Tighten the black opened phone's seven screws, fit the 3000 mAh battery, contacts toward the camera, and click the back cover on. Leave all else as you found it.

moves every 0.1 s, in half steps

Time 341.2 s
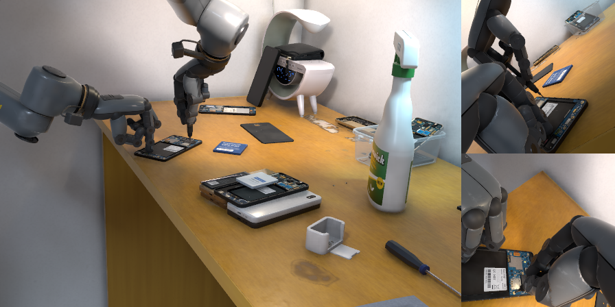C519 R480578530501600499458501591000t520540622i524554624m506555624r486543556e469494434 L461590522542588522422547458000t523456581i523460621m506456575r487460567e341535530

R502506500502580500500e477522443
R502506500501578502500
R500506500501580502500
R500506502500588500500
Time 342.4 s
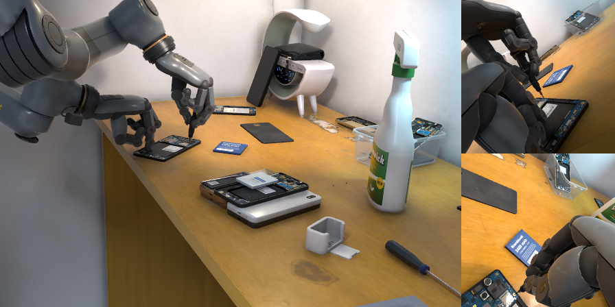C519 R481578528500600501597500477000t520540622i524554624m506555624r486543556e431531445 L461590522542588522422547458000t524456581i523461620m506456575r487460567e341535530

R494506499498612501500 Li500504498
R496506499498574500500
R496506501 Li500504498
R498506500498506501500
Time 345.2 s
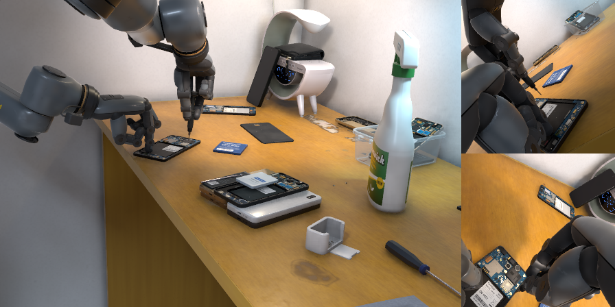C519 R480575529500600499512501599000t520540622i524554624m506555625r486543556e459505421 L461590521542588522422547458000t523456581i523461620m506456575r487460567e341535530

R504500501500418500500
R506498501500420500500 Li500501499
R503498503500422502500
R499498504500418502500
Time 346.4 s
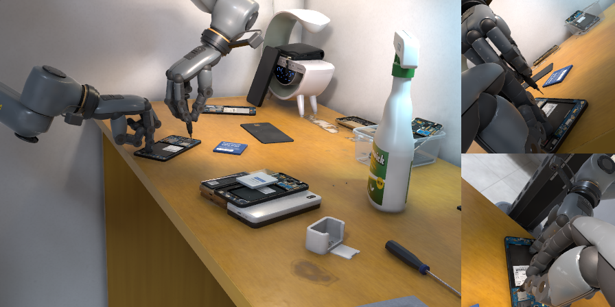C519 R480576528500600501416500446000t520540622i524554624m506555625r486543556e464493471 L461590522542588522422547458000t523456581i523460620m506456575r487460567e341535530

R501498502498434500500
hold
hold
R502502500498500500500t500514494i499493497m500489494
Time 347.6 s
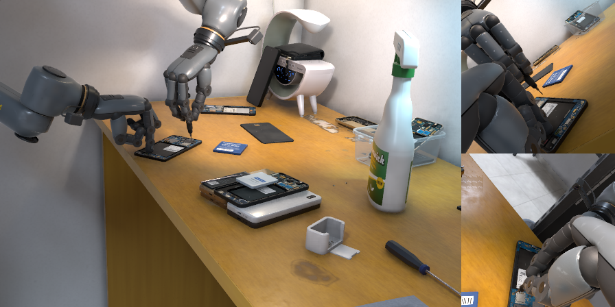C519 R480576528500600500427500432000t520540622i524554624m506555625r486543556e462493476 L461590522542588522422547458000t523456581i523460621m506456575r487460567e341535530

Li500502499
hold
hold
hold
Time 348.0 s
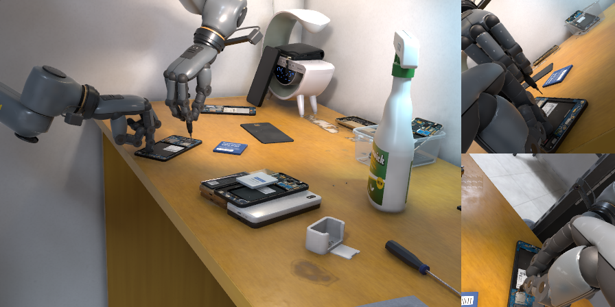C519 R480576528500600500427500432000t520540622i524554624m506555625r486543556e462493476 L461590522542588522422547458000t523456581i523459621m506456575r487460567e341535530

hold
hold
hold
hold
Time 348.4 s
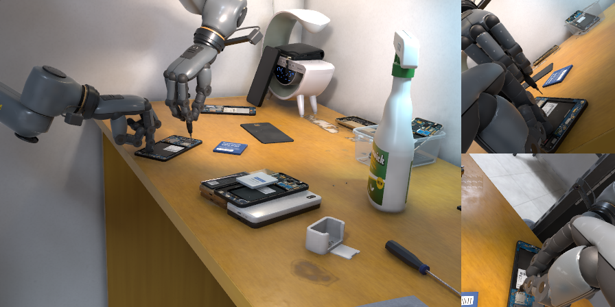C519 R480576528500600500427500432000t520540622i524554624m506555625r486543556e462493476 L461590522542588522422547458000t523456581i523459621m506456575r487460567e341535530

hold
hold
R502504500
R500508500
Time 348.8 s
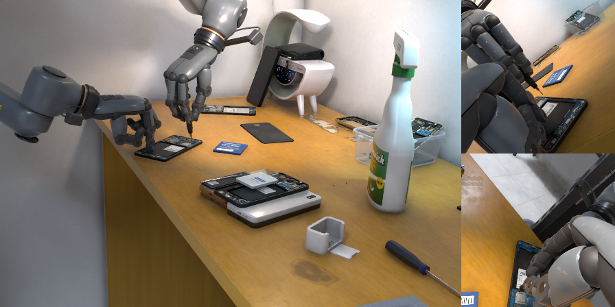C519 R480576528500600500427500432000t520540622i524554624m506555625r486543556e462493476 L461590522542588522422547458000t523456581i523459621m506456575r487460567e341535530

R498508500
R498508500
R500508500
R500508502
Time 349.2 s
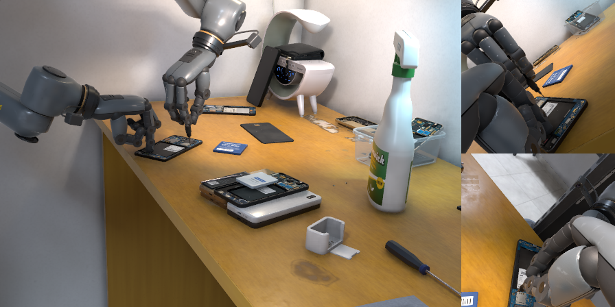C519 R479578528500600500427500431000t520540622i524554624m506555625r486543556e461494476 L461590522542588522422547458000t523456581i523459621m506456575r487460567e341535530

hold
hold
hold
hold
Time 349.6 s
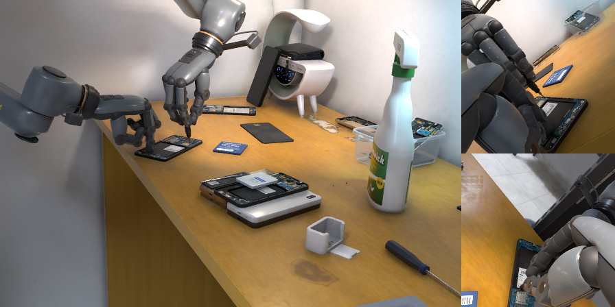C519 R479578528500600500427500431000t520540622i524554624m506555625r486543556e461494477 L461590522542588522422547458000t523456581i523459621m506456575r487460567e341535530

hold
hold
hold
Ri499494498
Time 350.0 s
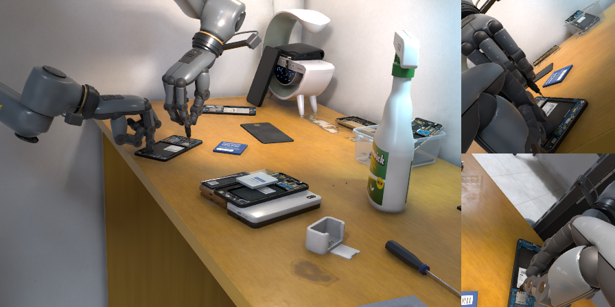C519 R479578528500600500427500432000t520540622i524554624m506555625r486543556e461494477 L461590522542588522422547458000t523456581i523459621m506456575r487460567e341535530

hold
hold
hold
hold
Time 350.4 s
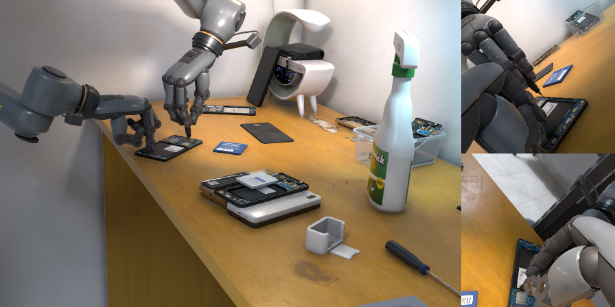C519 R479578528500600500427500431000t520540622i524554624m506555625r486543556e461494477 L461590522542588522422547458000t523456581i523459621m506456575r487460567e341535530

hold
hold
hold
hold
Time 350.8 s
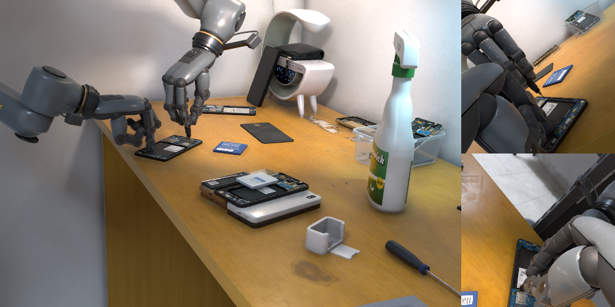C519 R479578528500600500427500432000t520540622i524554624m506555625r486543556e461494477 L461590522542588522422547458000t523456581i523459621m506456575r487460567e341535530

hold
hold
R500504500500530500500 Li500503498
R500506502500564500500e513502472
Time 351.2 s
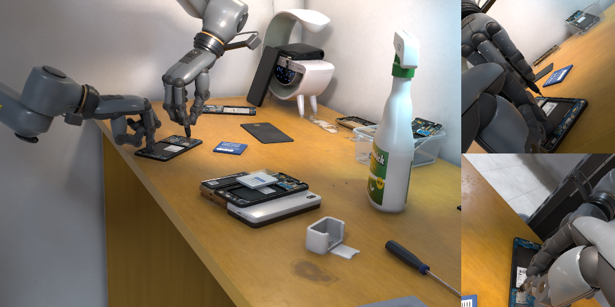C519 R479578528501600500418500443000t520540622i524554624m506555625r486543556e462494476 L461590522542588522423547458000t523456581i523459621m506456575r487460567e341535530

R501506502501592502500t500516494i499493497m500489494
R501506502501608502500t500518492i499491496m500487493 Li500504498
R501506502501616502500t501521491i499490496e526512399
R503506503501618502500t501522490m500486492 Li500505498
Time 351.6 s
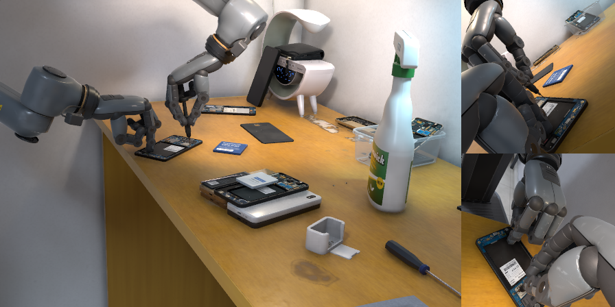C519 R479578529501600500402501518000t520540622i524554624m506555624r486543556e467496460 L461590522542588522423547458000t524456581i523459621m506456575r487460567e341535530

R503506503501618502500
R503506503501616502500e507500386 Li500505497
R506506501501606502500t500521490i499488495m500487493 Li500505497
R506508499500596500500
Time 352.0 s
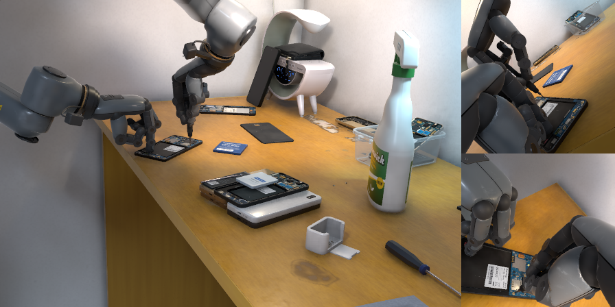C519 R480578530500600499445501583000t521540622i524554624m506555624r486543556e468495438 L461590522542588522423548458000t523456581i523459621m506456575r487460567e341535530

R504508499500588500500e487504433 Li500506497
R502508499502584500500e472528438
R502506500504582501500e459548447
R502508500502584500500
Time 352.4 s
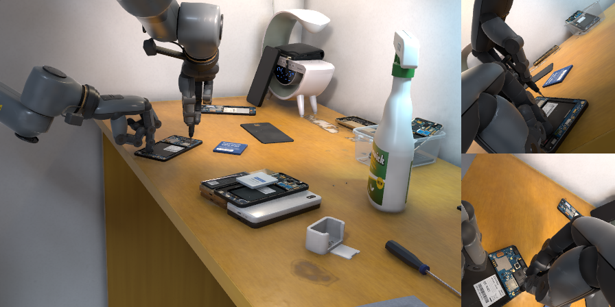C519 R480578530500600500503500600000t521540622i524554624m506555624r486543556e464500425 L461590522542588522423548458000t523456581i523460620m506456575r487460567e341535530

R502508500500590500500
R504506499500598500500
R505506497500608500500
R505508495500614500500
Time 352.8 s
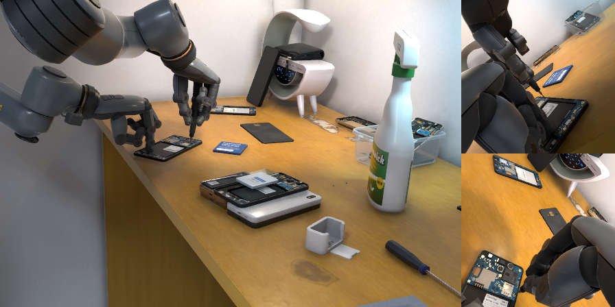C519 R481578530499600500570501572000t521540622i524554624m506555624r486543556e448518424 L461590522542588522422547458000t523456581i523460620m506456575r487460567e341535530

R503508495500618498500
R501508496498618500500
R499508496498618500500e441538601
R497508497498618500500e458520609
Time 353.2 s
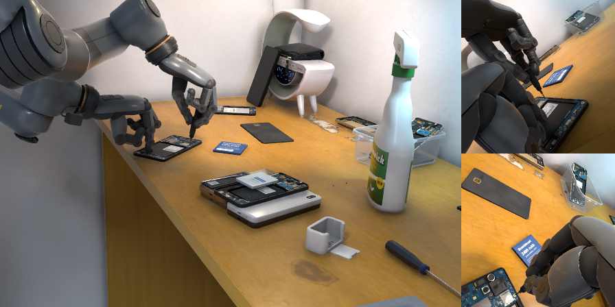C519 R482578529500600501600500494000t519540622i524553624m506557625r486543556e432531441 L461590522542588522423547458000t523456581i523460620m506456575r487460567e341535530

R495508497498618500500e469504614
R495508497498606501500e474494607
R496508499498564501500i499492497m500483492
R496508501498524501500
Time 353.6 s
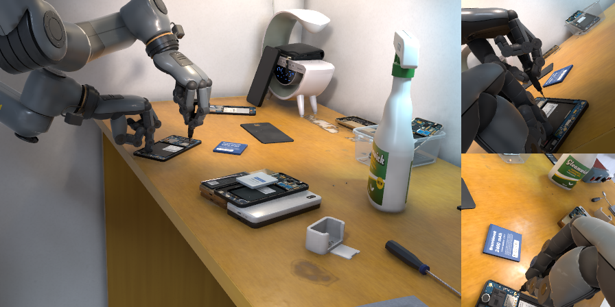C519 R481578528500600501580500439000t517540622i524550623m506558625r486543556e427531460 L461590522542588522423547458000t523456581i523461620m506456575r487460567e341535530

Rt505522490i500494497m500482491
R500508500
hold
Rt506522490
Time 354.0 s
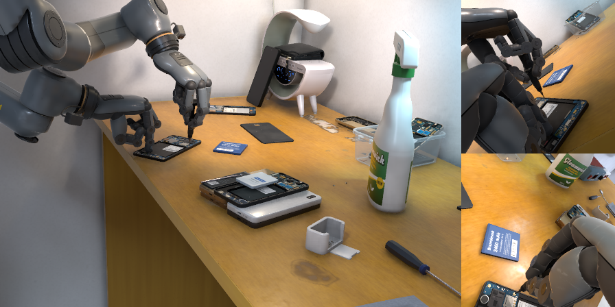C519 R481578528500600500578500438000t517540622i524551623m506559625r486543556e426530461 L461590522542588522422547458000t523456581i523461620m506456575r487460567e341535530

hold
hold
Li500504498
Rt507522490m500481490
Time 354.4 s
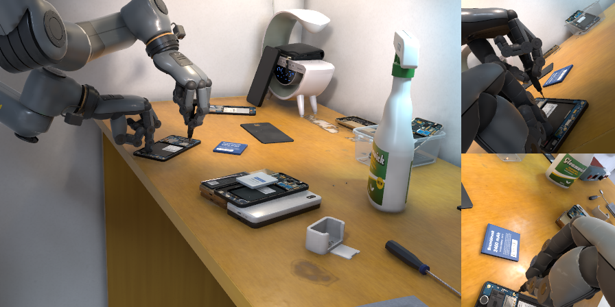C519 R481578528500600500578500438000t517540622i524551623m506558625r486543556e427530461 L461590522542588522422547458000t523456581i523461620m506456575r487460567e341535530

R500504502
R500494502 Li500503498
R502486500500494500500
R502486500500474500500t505519492i500495498m500485492
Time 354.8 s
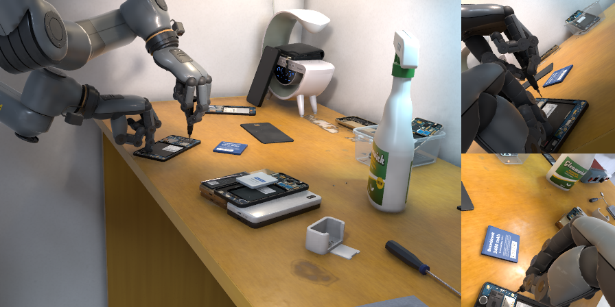C519 R481576528500600500581500441000t522541622i524552623m506555625r486543556e427531461 L461590522542588522422547458000t523456581i523461619m506456575r487460567e341535530

R501494502500450500500t501513495i500496499m500488494
R505496505500422500500m500489494e527502422
R504498507500400500500t499514494i499493497
R502498507500390500500t499517493i499492497m500488494e545482396
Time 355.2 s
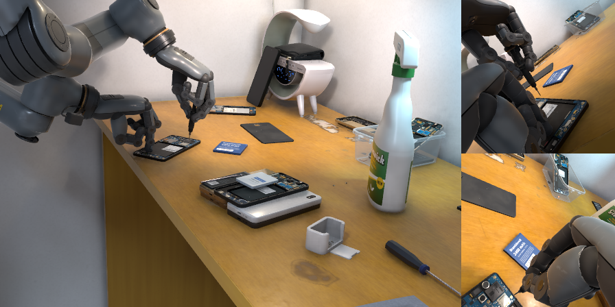C519 R481575529500600500600500498000t523541622i524553624m506555624r486543556e432531446 L461590522542588522422547458000t523456581i523461619m506456575r487460567e341535530

R500498510500390500500t499519491i499491496m500487492 Li500503498
R497496512502390500500t500520491m500486492e558456413
R495498511502388500500e565444425 Li500504498
R495498513502388500500t499520491e575430444
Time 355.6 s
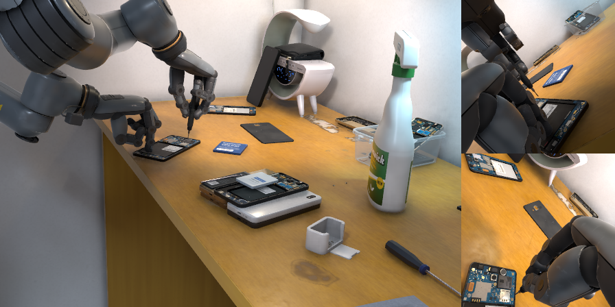C519 R480575531501600499570500572000t523541622i524553624m506555624r486543556e444522427 L461590522542588522422547458000t524456581i523462619m506456575r487460567e341535530

R495498513502390500500
R495498511501396502500 Li500504498
R497498512501400502500
R498498510500408500500
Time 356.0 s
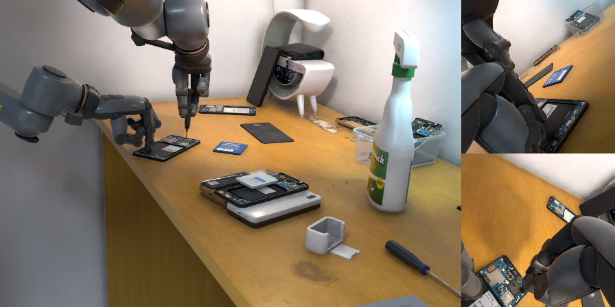C519 R478575534501600500501500600000t523541622i524553624m506555624r486543556e461504425 L461590522542588522422547458000t523456581i523462619m506456575r487460567e341535530

R500498508500414500500e548440548
R498500508500412502500e529470560
R496500509500406502500t498520491
R491500510500400502500
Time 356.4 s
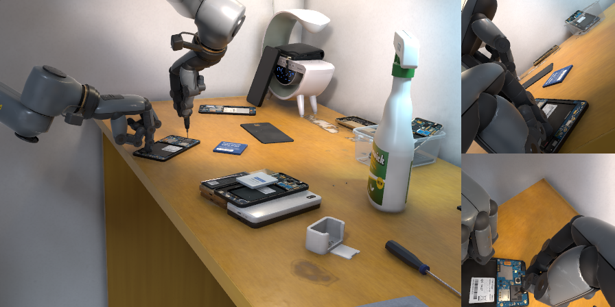C519 R477575534501600500439501579000t523541622i524553624m506555624r486543556e468496437 L461590522542588522422547458000t523456581i523462619m506456575r487460567e341535530

R492498508500394502500
R494500507500390502500
R497502505500388502500
R497502505498388501500
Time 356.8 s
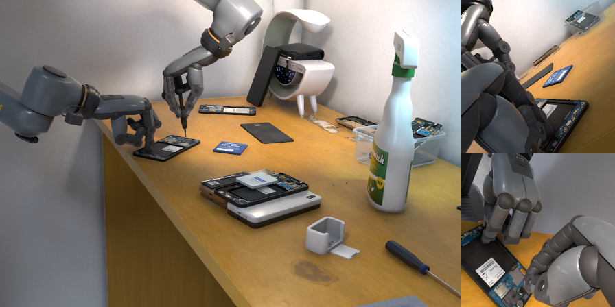C519 R476576535500600501401500511000t523541622i524553624m506555624r486543556e466497460 L461590522542588522422547458000t523456581i523462619m506456575r487460567e341535530

R497502503498388500500t497520491
R500500502498396500500e464480600
R502498500496434499500
R504498501496474499500 Li500503499
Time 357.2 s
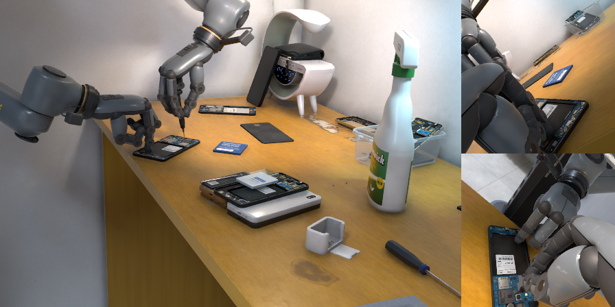C519 R476576536500600500412500453000t523541622i524553624m506555624r486543556e460494479 L461590522542588522422547458000t523456581i523462619m506456575r487460567e341535529

Rt496517492i499492496m500488493
R500500500500500500500t495513495i500495498m500490495
Li500503498
Li500503498
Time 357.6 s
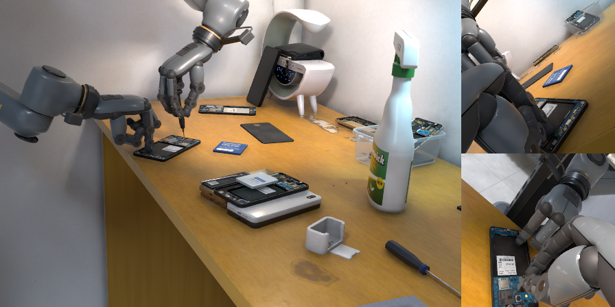C519 R476576535500600500412500453000t521541622i524553624m506556625r486543556e460494479 L461590522542588522422547458000t523457581i523461620m506456575r487460567e341535530

Rm500488494 Li500502498
Li500502499
hold
hold
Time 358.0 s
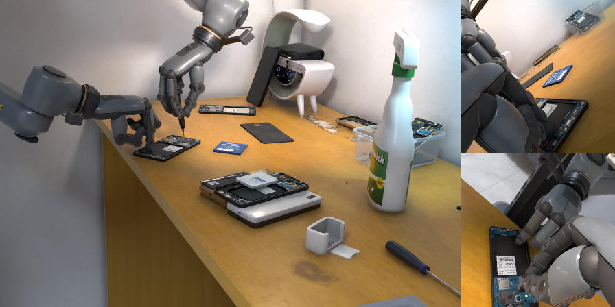C519 R476576535500600500412500453000t521541622i524553624m506556625r486543556e460494479 L461590522542588522422547458000t523456581i523461620m506456575r487460567e341535530

hold
hold
hold
R502502500
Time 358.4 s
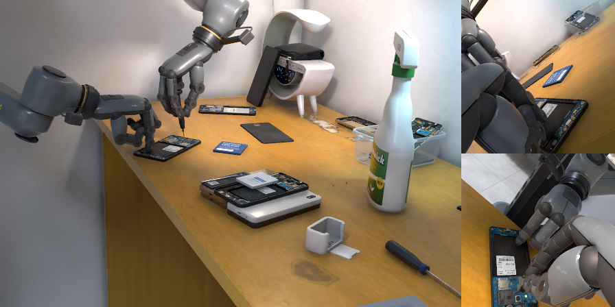C519 R476576535500600500412500453000t521541622i524553624m506556625r486543556e460494479 L461590522542588522422547458000t523456581i523461620m506456575r487460567e341535530

hold
hold
hold
hold
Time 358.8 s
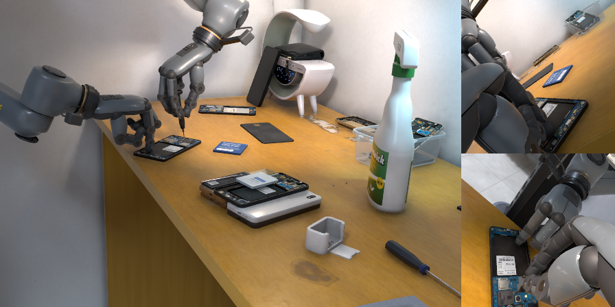C519 R476576535500600500412500453000t521541622i524553624m506556625r486543556e460494480 L461590522542588522422547458000t523456581i523460620m506456575r487460567e341535530

hold
hold
hold
hold
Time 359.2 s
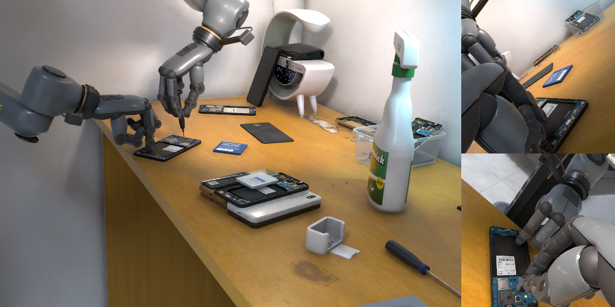C519 R476576535500600500412500453000t521541622i524553624m506556625r486543556e460494480 L461590522542588522422547458000t523456581i523460620m506456575r487460567e341535530

hold
Li500502499
hold
Rt495513494i500496498
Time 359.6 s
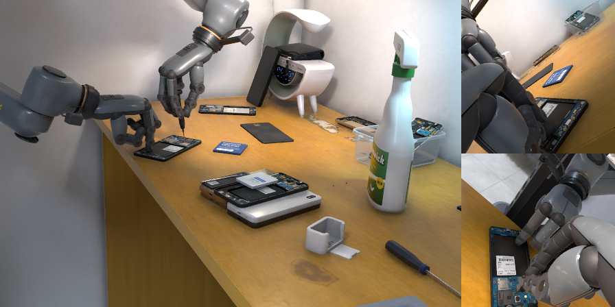C519 R476576535500600500412500453000t521541622i524553624m506556625r486543556e460494480 L461590522542588522422547458000t523456581i523460620m506456575r487460567e341535530

hold
hold
hold
hold
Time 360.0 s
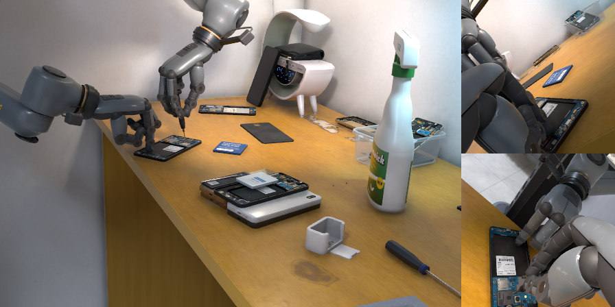C519 R476576535500600500412500453000t520540622i524553623m506557625r486543556e460494480 L461590522542588522422547458000t523456581i523460620m506456575r487460567e341535530

hold
hold
hold
Ri500497499m500487492
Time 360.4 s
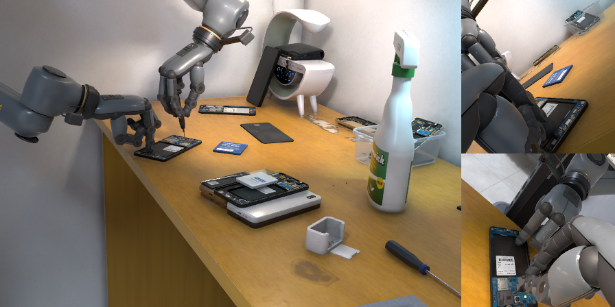C519 R476576535500600500412500453000t520540622i524553623m506557625r486543556e460494480 L461590522542588522422547458000t523456581i523460620m506456575r487460567e341535530

hold
hold
hold
hold
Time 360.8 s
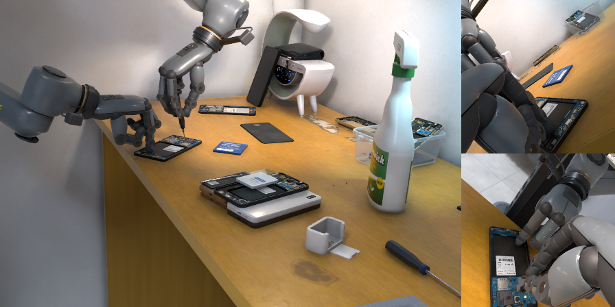C519 R476576535500600500412500453000t520541622i524553624m506557625r486543556e460494480 L461590522542588522422547458000t523456581i523460620m506456575r487460567e341535530

hold
hold
hold
hold
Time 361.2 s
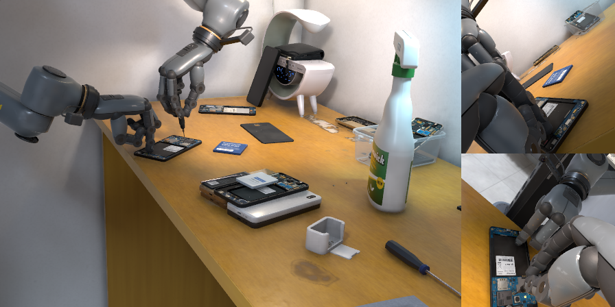C519 R476576535500600500412500453000t520541622i524553624m506557625r486543556e460494480 L461590522542588522422547458000t523456581i523460620m506456575r487460567e341535530

hold
hold
hold
hold
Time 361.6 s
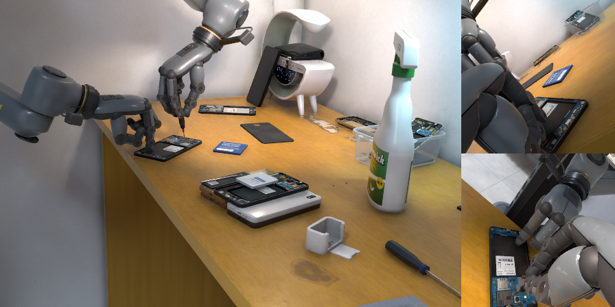C519 R476576535500600500412500453000t520541622i524553624m506557625r486543556e460494480 L461590522542588522422547458000t523456581i523460620m506456575r487460567e341535530

hold
hold
hold
hold
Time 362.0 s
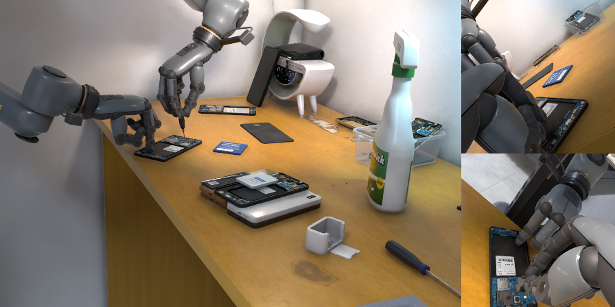C519 R476576535500600500412500453000t520541622i524553624m506557625r486543556e460494480 L461590522542588522422547458000t523456581i523460620m506456575r487460567e341535530

hold
Li500503498
hold
hold
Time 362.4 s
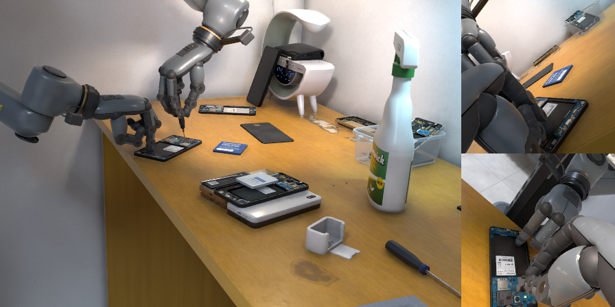C519 R476576535500600500412500453000t520541622i524553624m506557625r486543556e460494480 L461590522542588522422547458000t524456581i523460620m506456575r487460567e341535530

hold
Li500504498
hold
Li500505498
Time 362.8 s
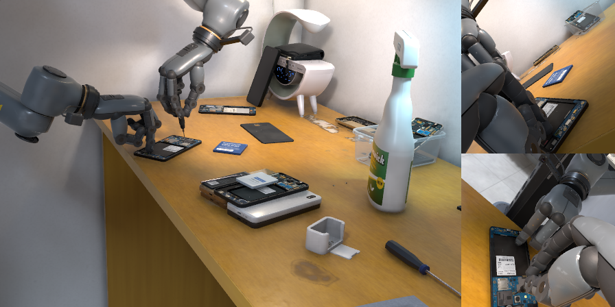C519 R476576535500600500412500453000t520541622i524553624m506557625r486543556e460494480 L461590522542588522422547458000t524456581i523460620m506456575r487460567e341535530

hold
hold
hold
hold
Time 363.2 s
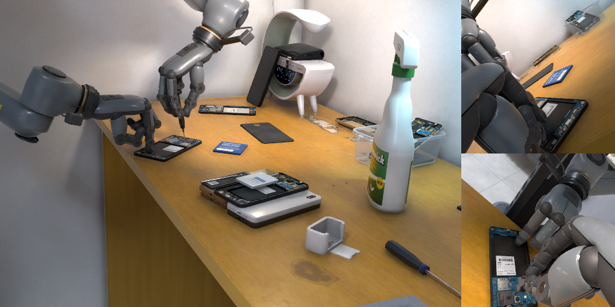C519 R476576535500600500412500453000t520541622i524553624m506557625r486543556e460494480 L461590522542588522422547458000t523456581i523460620m506456575r487460567e341535530

hold
Li500504498
hold
hold
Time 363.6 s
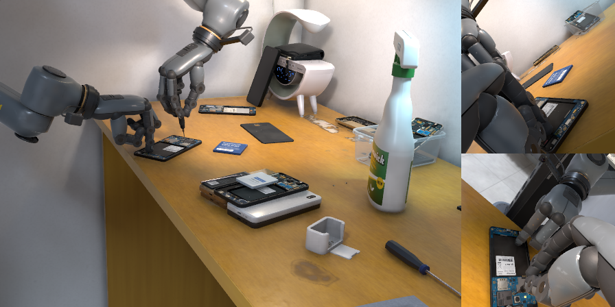C519 R476576535500600500412500453000t520541622i524553624m506557625r486543556e460494480 L461590522542588522422547458000t523456581i523460621m506456575r487460567e341535530

Li500503498
hold
hold
Ri500497499m500485492
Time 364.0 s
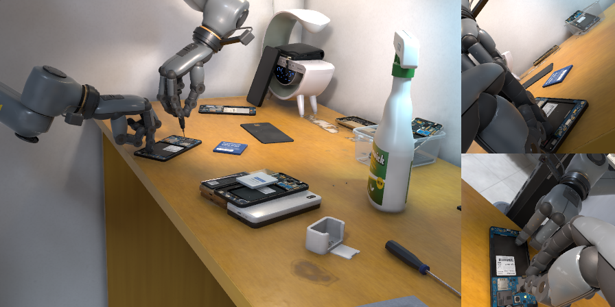C519 R476576535500600500412500453000t520541622i524553624m506557625r486543556e460494480 L461590522542588522422547458000t523456581i523460620m506456575r487460567e341535530

hold
hold
hold
Li500504498
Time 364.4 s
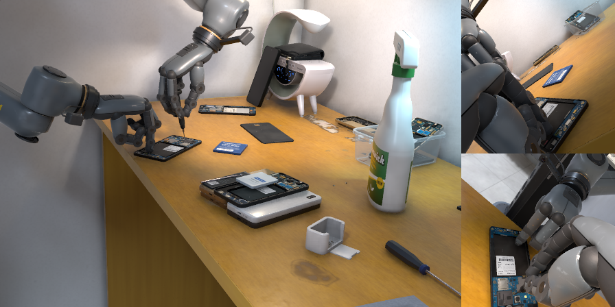C519 R476576535500600500412500453000t520541622i524553624m506557625r486543556e460494480 L461590522542588522422547458000t523456581i523460620m506456575r487460567e341535530

hold
hold
R500504500
R499508498
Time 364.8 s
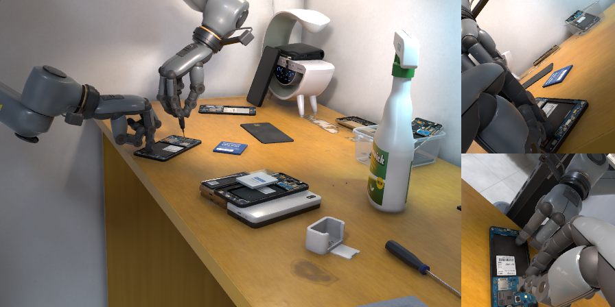C519 R476576535500600500412500453000t520541622i524553624m506557625r486543556e460494480 L461590522542588522422547458000t523456581i523460620m506456575r487460567e341535530

R498510500
R500508500 Li500504498
R500508502
R500506502
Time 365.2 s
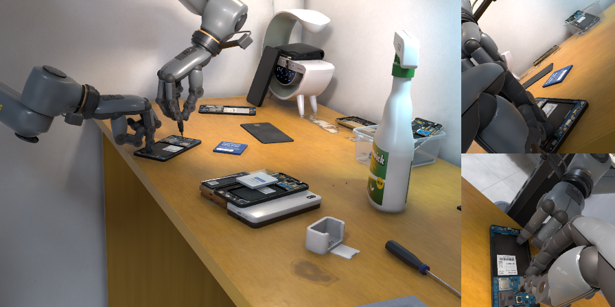C519 R475578535500600500412500453000t520541622i524553624m506557625r486543556e459494480 L461590522542588522422547458000t523456581i523460620m506456575r487460567e341535530

R500504500
hold
R502502500
hold
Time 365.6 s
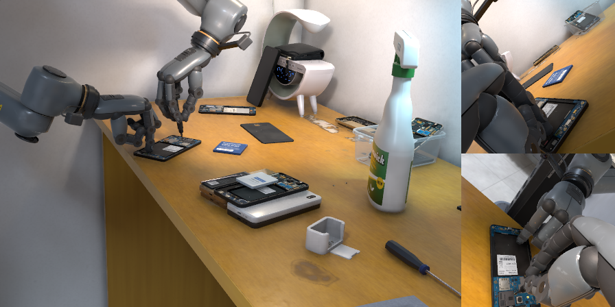C519 R475578535500600500412500453000t520541622i524553624m506557625r486543556e459495480 L461590522542588522422547458000t523456581i523460620m506456575r487460567e341535530

hold
hold
hold
hold
